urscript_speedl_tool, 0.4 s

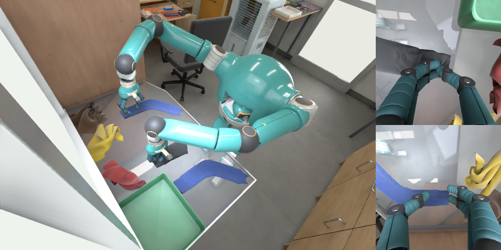R -184 640 584, 0 100 1, -76 0 -64, 34, tips 0 -26 145, 12 25 147, -12 25 146. L -44 707 367, 3 100 3, -74 4 -67, 0, tips 0 4 146, 12 -6 146, -12 -6 147. Base. Camera 1574, 9 78 62, 99 -12 0

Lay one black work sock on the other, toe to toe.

speedl(in_tool([0.000, 0.000, 0.000, 0.00, 0.00, 0.00]), a=5) # right
rq_move(186) # right
set_thumb([0.000, 0.000, 0.000]) # right
set_index([0.000, 0.000, 0.000]) # right
set_middle([0.000, 0.000, 0.000]) # right
speedl(in_tool([0.000, 0.000, 0.000, 0.00, 0.00, 0.00]), a=5) # left
rq_move(222) # left
set_thumb([0.000, 0.104, 0.036]) # left
set_index([0.000, -0.086, 0.022]) # left
set_middle([0.000, -0.088, 0.024]) # left
set_base([0.000, 0.000, 0.000])
